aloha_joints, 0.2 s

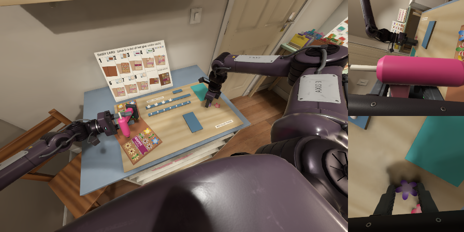R joints 102 60 -125 82 -66 9 78, 497 -429 26, 0 0 -100, 55 -84 0, 38. L joints 61 57 -90 97 -8 46 -24, 483 44 144, 1 -99 -11, -17 11 -98, 48. Torso joints 700. Base. Head -23 55. Camera 123 -29 600, 53 -22 -82, -38 -92 0
[1.071, 1.000, -1.567, 1.696, -0.134, 0.807, -0.426, 0.43, 1.776, 1.052, -2.187, 1.430, -1.149, 0.153, 1.369, 0.35, 0.700, 0.000, 0.000, 0.000, -0.395, 0.959]

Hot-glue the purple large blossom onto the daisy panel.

[1.048, 1.048, -1.576, 1.719, -0.125, 0.826, -0.450, 0.43, 1.809, 1.067, -2.175, 1.475, -1.184, 0.142, 1.365, 0.31, 0.700, 0.000, 0.000, 0.000, -0.395, 0.959]
